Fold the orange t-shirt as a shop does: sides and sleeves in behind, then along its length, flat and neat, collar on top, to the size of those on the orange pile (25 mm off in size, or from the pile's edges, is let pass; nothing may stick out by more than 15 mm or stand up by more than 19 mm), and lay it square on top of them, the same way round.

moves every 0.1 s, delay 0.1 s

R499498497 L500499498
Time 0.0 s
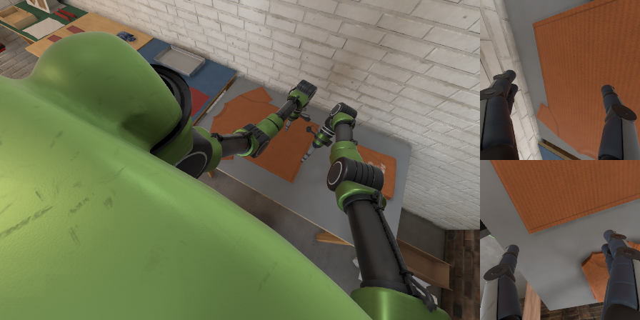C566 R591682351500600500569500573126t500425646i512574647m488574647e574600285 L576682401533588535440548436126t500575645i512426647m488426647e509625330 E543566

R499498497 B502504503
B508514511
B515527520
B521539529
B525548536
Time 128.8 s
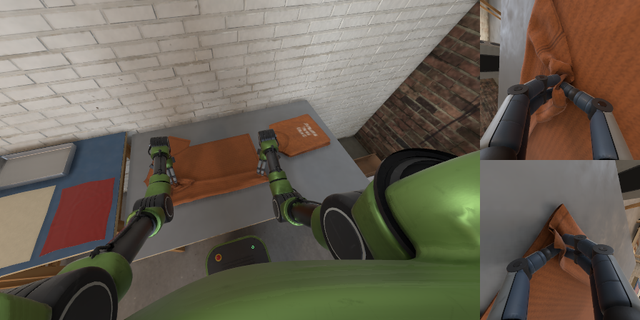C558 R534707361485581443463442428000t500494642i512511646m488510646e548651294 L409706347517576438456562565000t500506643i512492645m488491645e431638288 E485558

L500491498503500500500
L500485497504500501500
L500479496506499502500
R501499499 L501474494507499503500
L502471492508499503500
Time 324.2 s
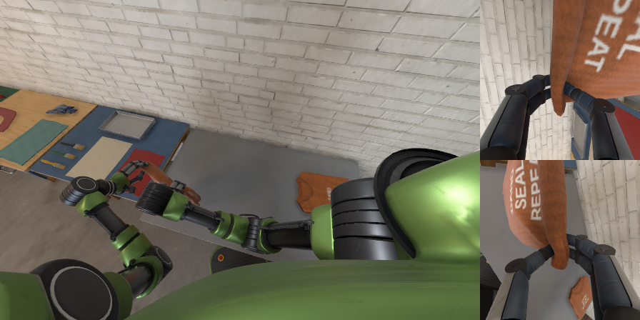C558 R439662314504572570541435564004t500490643i512512646m488511646e516653267 L394663342547530583484595474004t500510643i512488646m488489646e430658244 E485558

B502501447
B503500441
B503500436
B503501431
B503501426
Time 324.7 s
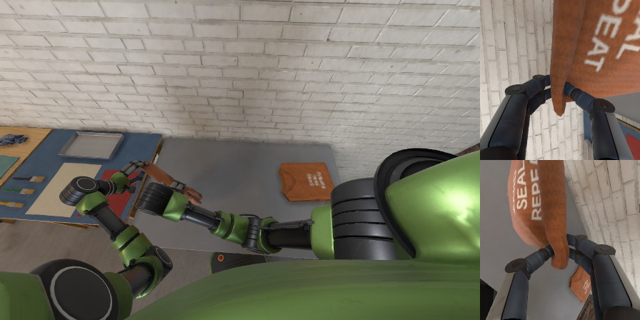C557 R442655315504572569541435565004t500490643i512512646m488511646e520646269 L397655344547530583484595474004t500510643i512488646m488489646e433651244 E485558

B503500422
B503500419
B503500417
B503501416
B503501415
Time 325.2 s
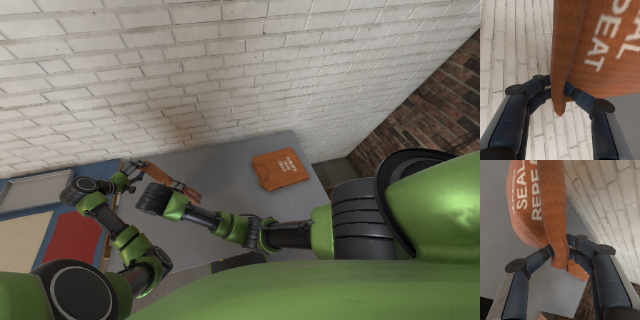C559 R440660313504572569541435564004t500490643i512512646m488511646e516651266 L395660342547530583484595474004t500510643i512488646m488489646e430656242 E485558

B504500415
B504500417
B503501419
L502499499 B503501422
B503500425
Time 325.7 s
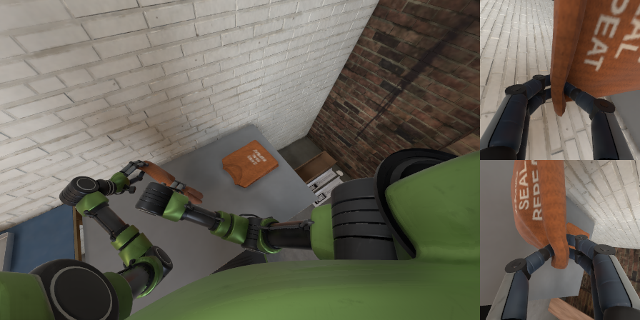C559 R444662316505572569541435564004t500490643i512512646m488511646e520653268 L400663345548531582484595474004t500510643i512488646m488490646e434658245 E485558

Lt500487494 B503500430
B503500435
B502501440
B502500446
B502500453
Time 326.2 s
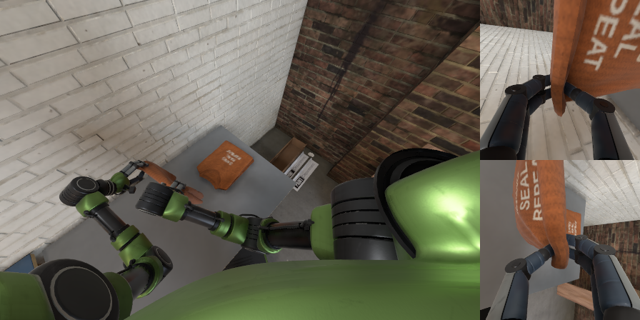C559 R439659312503572569540435565004t500490643i512512646m488511646e517650265 L394659339546531583484595474003t500510643i512488646m488490646e431655241 E485558

B502500460
B501501468
B501500476
B501500484
B500500492
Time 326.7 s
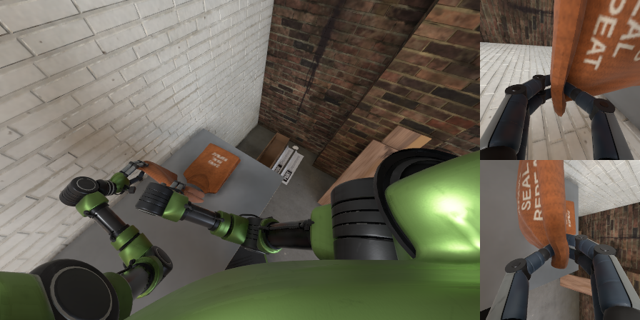C558 R441660310502572570539435565004t500490643i512512646m488511646e519650264 L395660337545530584485595474003t500510643i512488646m488490646e434655240 E485558

hold
hold
hold
hold
hold
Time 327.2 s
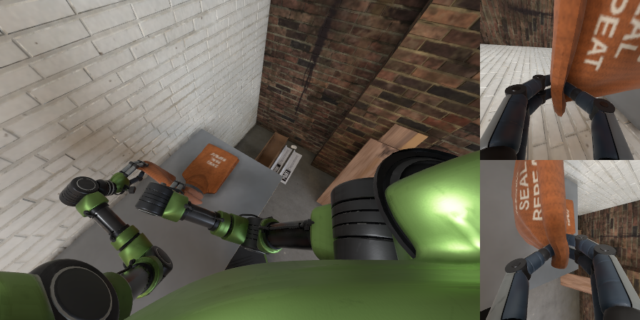C558 R440660309502572570539435566004t500490643i512512646m488511646e520650265 L395660337544530584485595474003t500510643i512488646m488490646e434655240 E485558

hold
hold
hold
hold
hold
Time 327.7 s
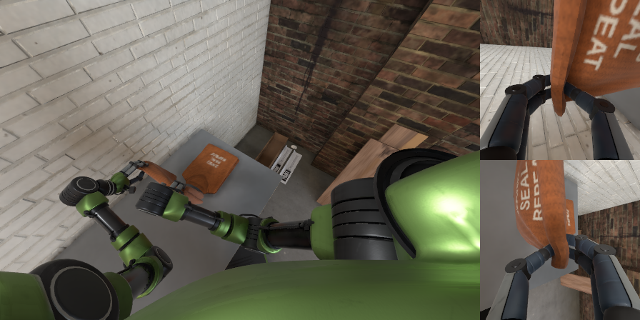C558 R440660309502572570539435566004t500490643i512512646m488511646e520650265 L395660336544530584485595474003t500510643i512488646m488490646e434655240 E485558

hold
hold
hold
hold
hold
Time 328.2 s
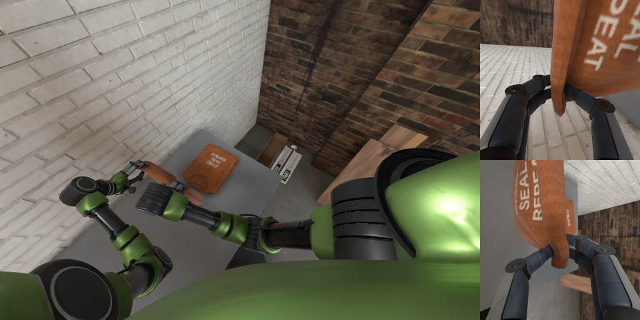C558 R440660310502572570539435566004t500490643i512512646m488511646e520650265 L395660337544530584485595474003t500510643i512488646m488490646e434655240 E485558

hold
B502499500
B511497500
B522495500
B528494500
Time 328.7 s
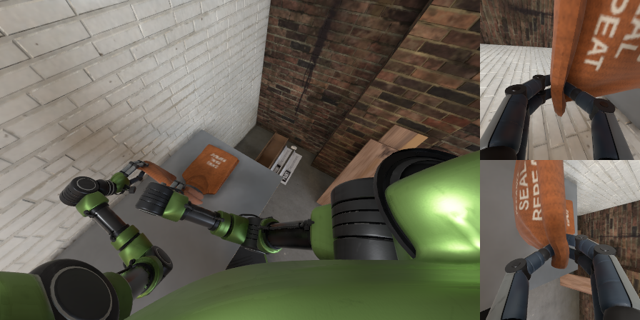C558 R440659311502571570539435565004t500490643i512512646m488511646e520650266 L395659338544530584485595474003t500510643i512488646m488490646e434655242 E485558

B523494500
B512497500
hold
hold
hold
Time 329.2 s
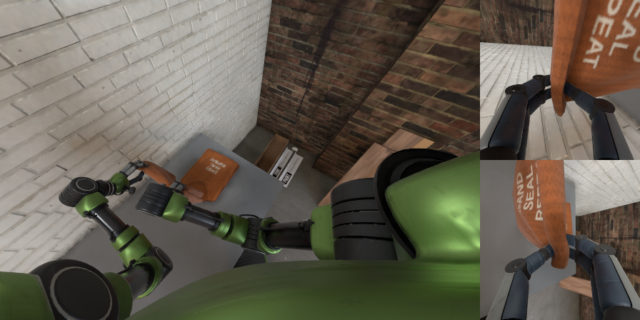C558 R438660307503572569540436566004t500490643i512512646m488511646e517650260 L393660335546531583484595473003t500510643i512488646m488490646e431655236 E485558

hold
hold
hold
hold
hold
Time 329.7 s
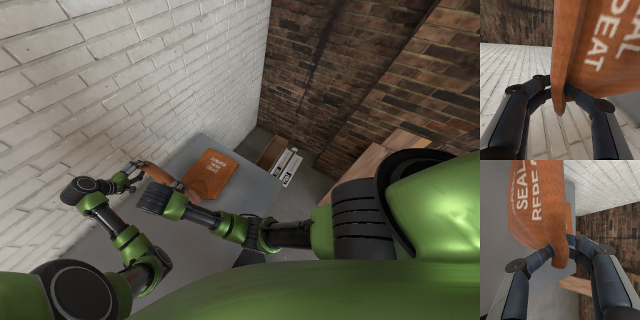C557 R440656314502572569539435566004t500490643i512512646m488511646e520647268 L395657341545531584485595473003t500510643i512488646m488490646e434652244 E485558

hold
hold
hold
hold
hold
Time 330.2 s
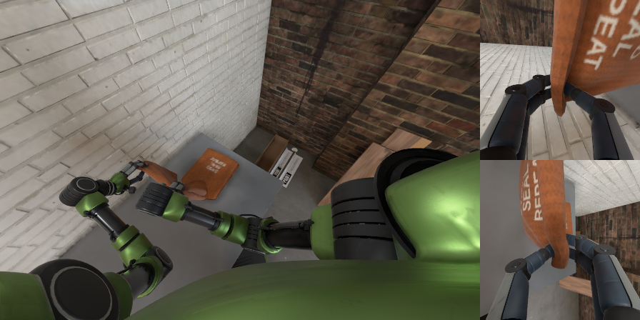C557 R440656312502572570539435565004t500490643i512512646m488511646e520647268 L395656340545530584485595474003t500510643i512488646m488490646e434652244 E485558

hold
hold
R502500497 L502499498
R502505497e500506500 L502504497e500506500
R502513498e499514500 L502513498e499514500
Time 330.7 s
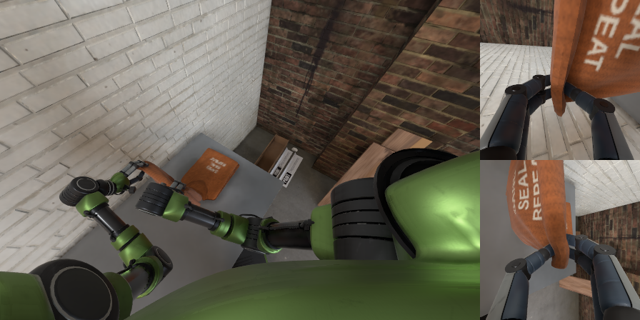C558 R436659314502572570539435565004t500490643i512512646m488511646e516650268 L391660341545530584485595474003t500510643i512488646m488490646e430655244 E485558

R501523499e500522500 L501523499e499522500
R501528500e500527500 L501529500e500526500
R501529500e500528500 L501529500e500528500
R502524500e498527501 L501524499e499528501
R502515499 L502515499
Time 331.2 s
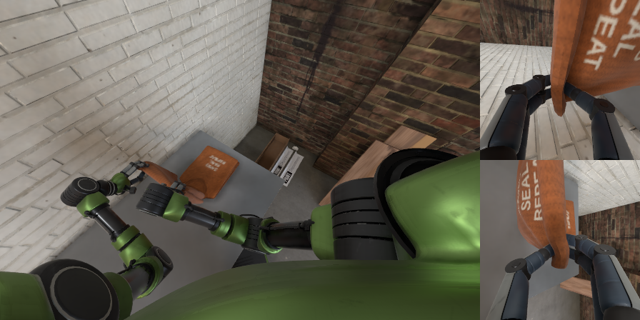C558 R435662313502572570539435566004t500490643i512512646m488511646e515650268 L389662340545530584485595474003t500510643i512488646m488490646e429655243 E485558

hold
hold
hold
hold
L501499499
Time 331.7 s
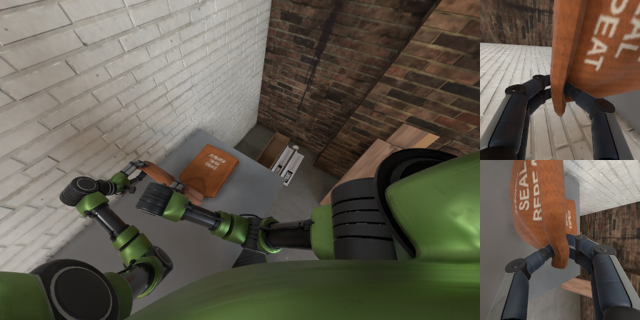C557 R437659312503572570539435565004t500490643i512512646m488511646e516649266 L391659339545530584484595474003t500510643i512488646m488490646e429654243 E485558

hold
hold
hold
hold
hold
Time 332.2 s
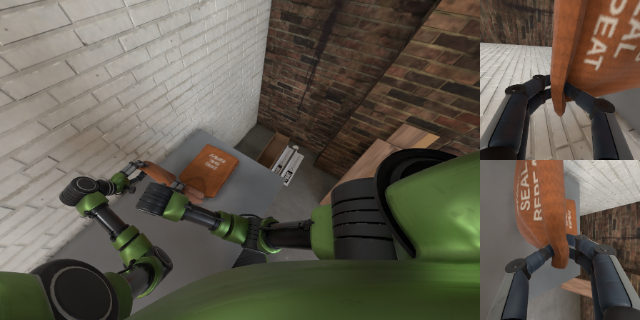C557 R437659312503572570539435565004t500490643i512512646m488511646e516649266 L391659339545530584485595474003t500510643i512488646m488490646e429654243 E485558

hold
hold
hold
hold
R502500500 L502500500
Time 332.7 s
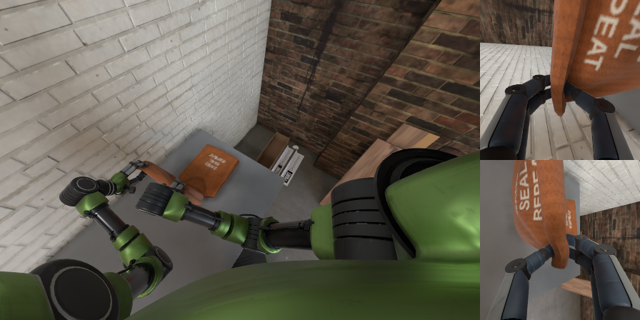C557 R437659312503572570539435565004t500490643i512512646m488511646e516649266 L391659339545530584484595474003t500510643i512488646m488490646e429654243 E485558

R502502501 L502501501499500501500
R503504503 L503503503
R504505504 L504504504498500502500
R504507505500501500500 L505506506498500502500
R505508506 L505507507497500502500
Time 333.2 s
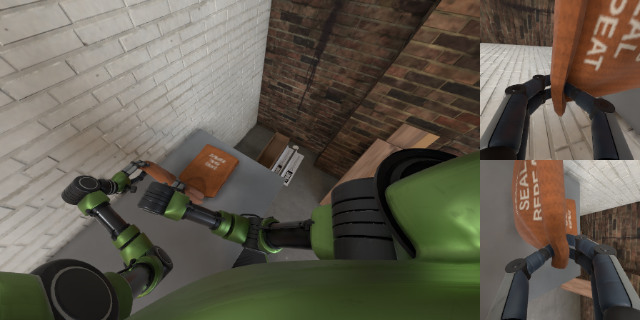C557 R437660313503572570539435565004t500491643i512512646m488511646e516649267 L392660340545532583483595472003t500510643i512488646m488490646e430654243 E485558

R505509507 L505507507497500502500
R506509508499500500500 L505508507497500502500
R506509508 L506508507497500502500
R506509508 L506508508497500503500
R505509507500501500500 L506508508496500503500
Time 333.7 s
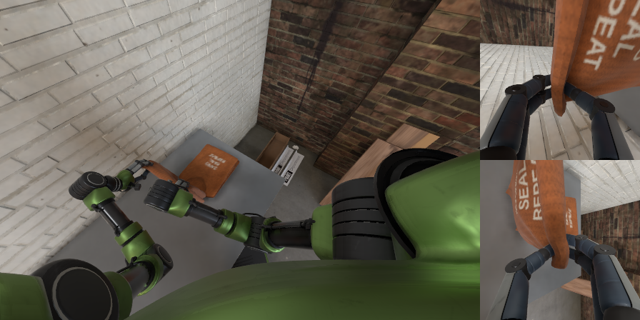C557 R439664316503572569540436566004t500491643i512512646m488511646e518650267 L393664344544537582481593469003t500510643i512488646m488490646e429654244 E485558

R506509507 L506508508
R506509507 L506508507496499502500
R506509507 L506508507497500502500
R506509507 L507508507496500503500
R506509507500500499500 L507508507
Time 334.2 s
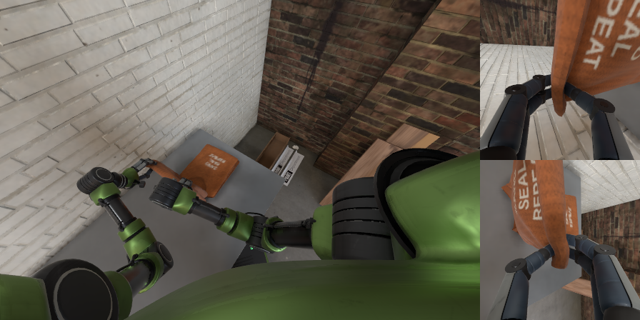C557 R440668319504572569540436565004t500491643i512512646m488511646e520651268 L395667347543542580478591464003t500510643i512489646m488490646e430654246 E485558

R506508506 L507508507497500502500
R506507506 L506507506497500502500
R505506505500501500500 L504506505
R504504503 L504504503498500501500
R503502501
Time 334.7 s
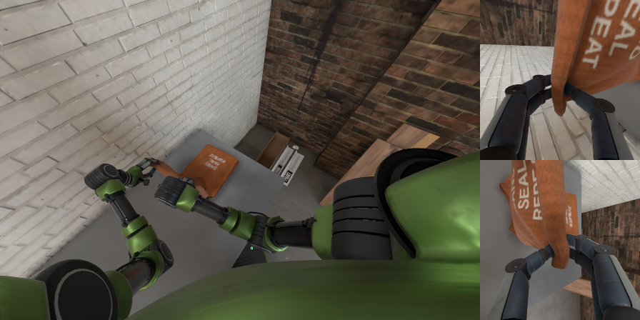C558 R439674320505573569539435566004t500491643i512512646m488511646e519654266 L394674347541546579476589461003t500510643i512489646m488490646e427657245 E485558

hold
hold
hold
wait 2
B502498500
B510490500
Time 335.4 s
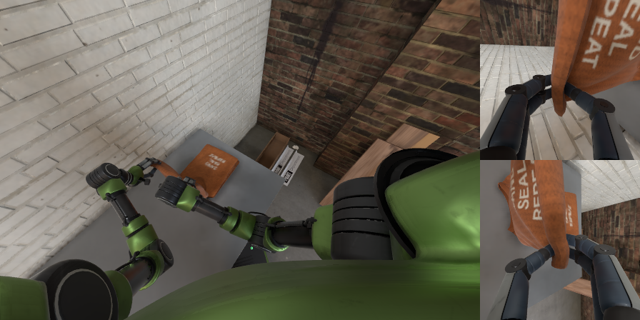C558 R440675320505573569539435565004t500491643i512512646m488511646e520655266 L394675347541547578476588460003t500510643i512489646m488490646e427657245 E485558

B521479500
B529470501
B531468500
R504501505 B527473500
B516483500
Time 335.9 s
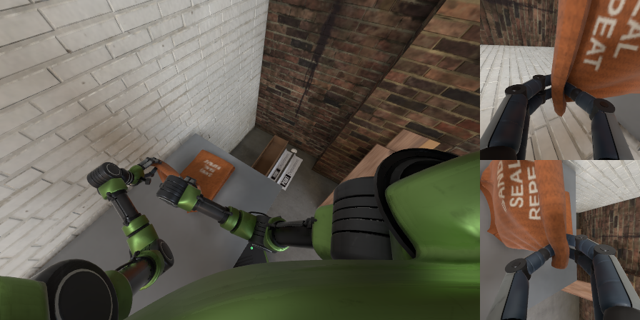C558 R445672325505573568540436565004t500491643i512512646m488511646e524652268 L400672352541547578476588460003t500510643i512489646m488490646e431654248 E485558

hold
hold
hold
hold
R504501506499500500500
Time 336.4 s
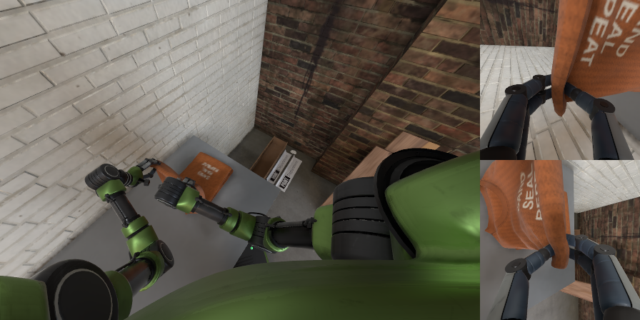C558 R442671323506572569540435564004t500491643i512512646m488511646e522652270 L397671350542546578476589461003t500510643i512489646m488490646e430654250 E485558

hold
R504500503
hold
hold
L499498496
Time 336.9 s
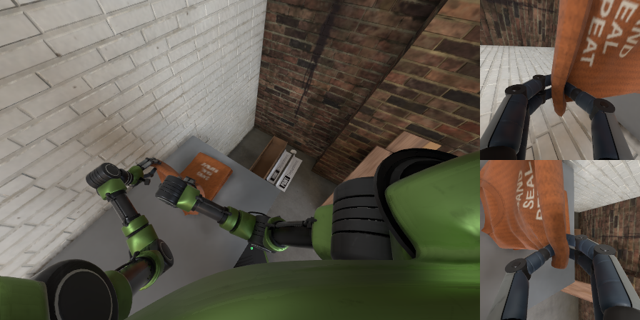C558 R439670328506573568540436565004t500491643i512512646m488511646e518650273 L394670356542547577475588460003t500510643i512489646m488490646e426652253 E485558

hold
hold
hold
hold
hold
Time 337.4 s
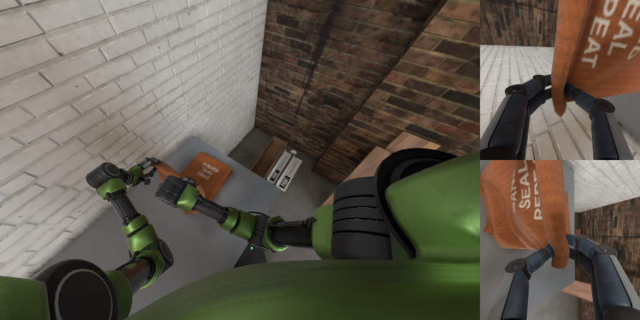C558 R442670323506573568540436565004t500491643i512512646m488511646e522650268 L397670351542547578476588460003t500510643i512489646m488490646e429652249 E485558

hold
hold
hold
hold
hold
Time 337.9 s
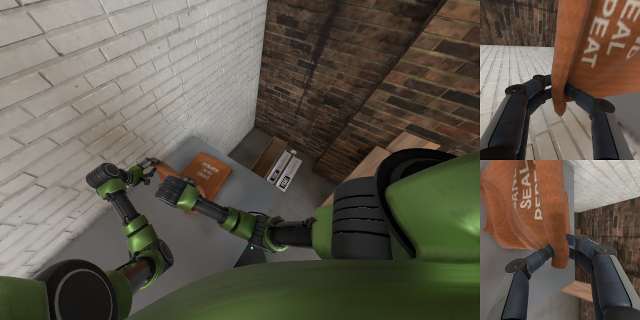C558 R442670323506573568540436565004t500491643i512512646m488511646e521650268 L397670351542547578476588460003t500510643i512489646m488490646e429652249 E485558

hold
hold
hold
hold
hold
hold
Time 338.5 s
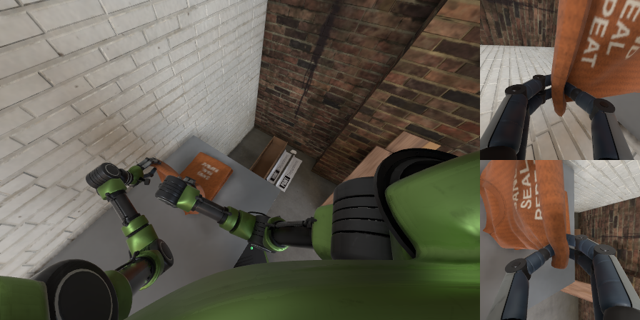C558 R442670323506573568540436565004t500491643i512512646m488511646e521650268 L397670351542547578476588460003t500510643i512489646m488490646e429652249 E485558

hold
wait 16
R502501501 L502500501
R504503503 L504502503499500501500
R506506506499500500500 L506505506
R508508508 L507508508498500502500
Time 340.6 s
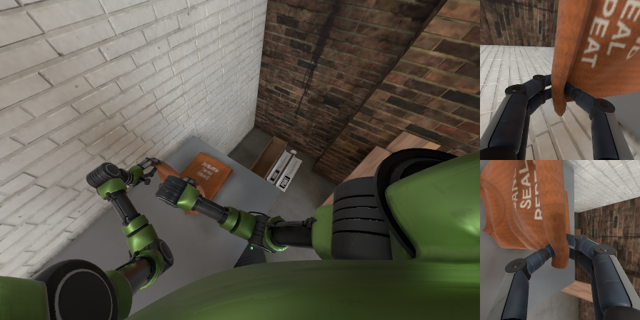C558 R442670323506573568540436565004t500491643i512512646m488511646e522650268 L397670351542547578476588460003t500510643i512489646m488490646e429652249 E485558

R509510511499501501500 L509510511498500502500
R510512513499501501500 L510512513498499502500
R511513515498501501500 L511513514497499502500
R511514515 L511514515497499502500
R511514515498500501500 L511514515497499503500
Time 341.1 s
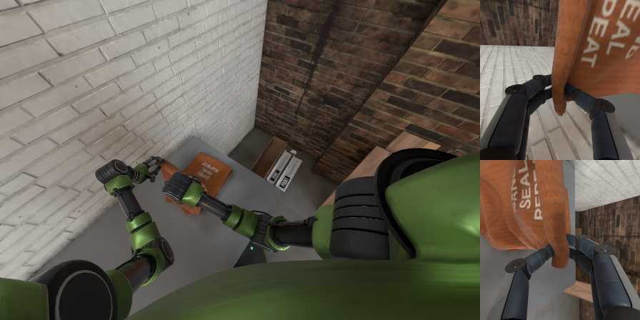C558 R445675328506574567541437566004t500491643i512512646m488511646e524651269 L400675355541550576474587457003t500510644i512489646m488490646e429652251 E485558

R511514515 L511514515497499503500
R511514515498500501500 L511514515497500503500
R511514515 L512514515497500503500
R511515515498501501500 L512514515497499503500
R511515515498501501500 L512514515497499503500
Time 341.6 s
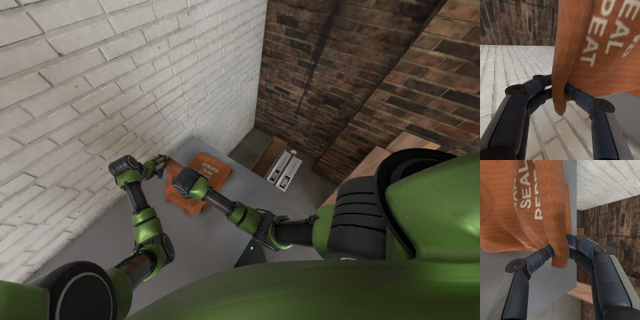C558 R449681334505576565541439568004t500491643i512512646m488511646e527651270 L404681362538555574471584454003t500510644i512489646m488490646e429651254 E485558

R511515515498501501500 L511514515497499503500
R511514515498500501500 L511514515497499503500
R511514515498500501500 L511514515497499503500
R511514515498500501500 L511514514497499503500
R511515515497500501500 L511514515497499503500
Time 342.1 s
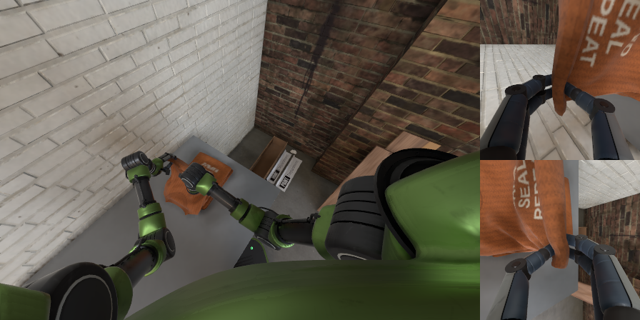C558 R453687340505578563542441569004t500491643i512512646m488511646e528651271 L408687368535559573469581450003t500510644i512489646m488490646e430650258 E485558

R511515515497501501500 L510514515497499503500
R511515514 L511515515497499503500
R511515514498501502500 L511515514498499503500
R511515514498500502500 L511515514498499503500
R511515515498500502500 L511515514498499503500
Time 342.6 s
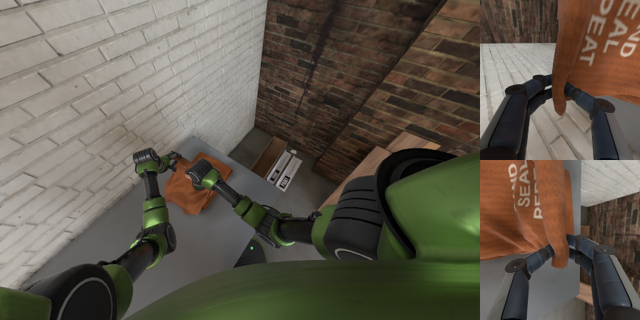C558 R456693346505580560544445571004t500491643i512512646m488511646e530651273 L411693374532563571466577446003t500510644i512489646m488490646e430648263 E485558

R510515514498500501500 L510515514498498503500
R510515515498500501500 L510515514498498503500
R510516514498500501500 L510515514498499502500
R510516514498500502500 L510515514497499502500
R509515513 L509513513498499502500
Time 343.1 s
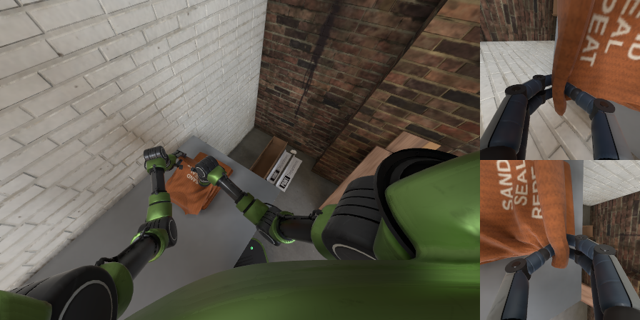C558 R460699352503582557545447572004t500490643i512512646m488511646e530651275 L415700379528566569465574443003t500510644i512489646m488490646e431646268 E485558

R509513512499500501500 L509512511498499502500
R507510509499500501500 L507510509499499502500
R506507506499500501500 L506507506499499502500
R504504503 L504504503
hold
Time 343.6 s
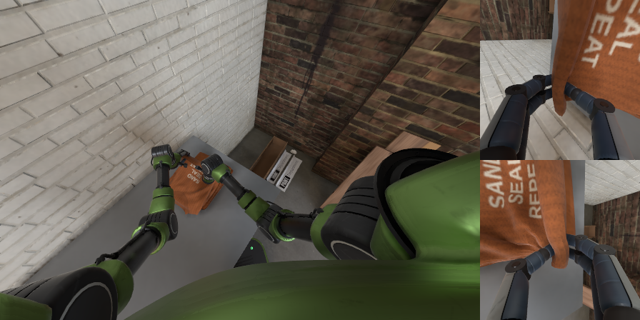C558 R463705356502583556545450573004t500490643i512512646m488511646e531651276 L418705384526569568464572441003t500510644i512489646m488490646e432644273 E485558

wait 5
L500499499
hold
hold
hold
R500499499 L500499499
R499499497 L499499497 B501499500
R498499495 L498499495 B503497500
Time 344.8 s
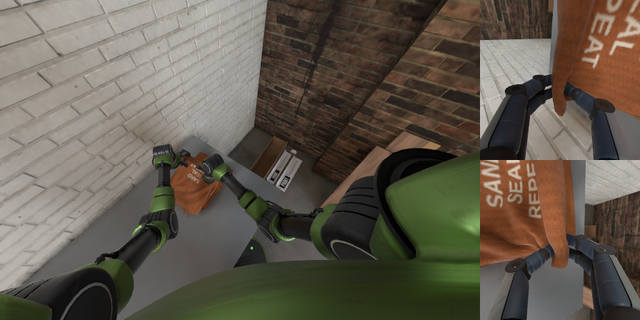C558 R463705357502583556546450574004t500490643i512512646m488511646e531651277 L418705384525569568463572441003t500510644i512489646m488490646e432643274 E485558

R496500493 L496500493 B505494500
R495500491 L495500491 B506493500
R494500489 L494499489 B507492500
R493499486 L493499486 B509490500
R491499483 L491499483 B510489500
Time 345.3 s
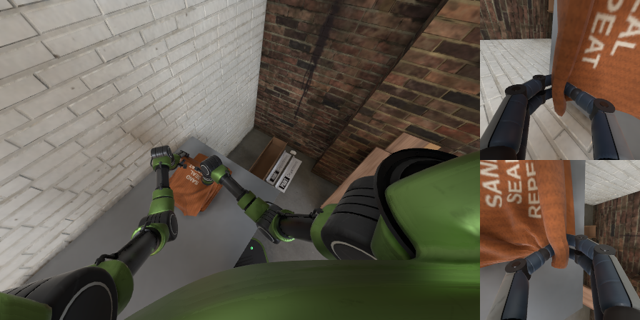C558 R460705361502583555546450573004t500490643i512512646m488511646e529651282 L414705389526569568463572441003t500510644i512489646m488490646e429644278 E485558

R490499482 L490499483 B510489500
R490499482 L490499482 B510489500
R489499482 L489499481 B510488500
R489499482 L489499482 B510488500
R490499482 L490499482 B510489500
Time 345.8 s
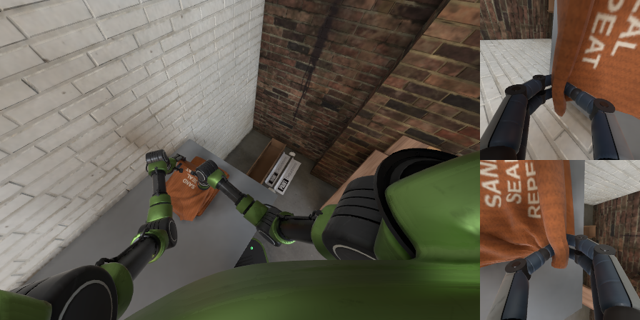C558 R457705344501583556545450574004t500490643i512512646m488511646e531651271 L411705371525569568464572440003t500510644i512489646m488490646e432646262 E485558

R490499483 L491499483 B510490500
R491499484 L491499484 B508490500
R492499486 L491500486 B507491500
R494499488 L493499488 B506493500
R495499490 L495498490 B505495500
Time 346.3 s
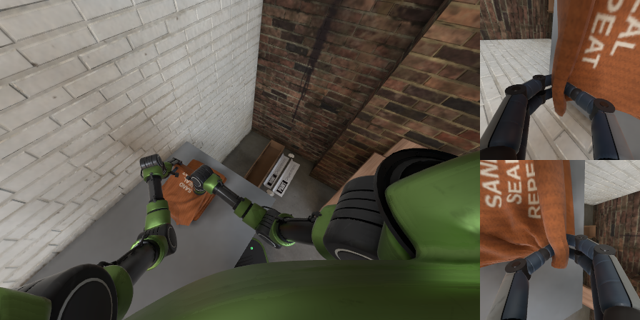C558 R454707340502583556546450574004t500490643i512512646m488511646e531653270 L409707368525569568463572441003t500510644i512489646m488490646e432651259 E485558

R496500493 L496499492 B503497500
R498499495
R499499497
hold
hold
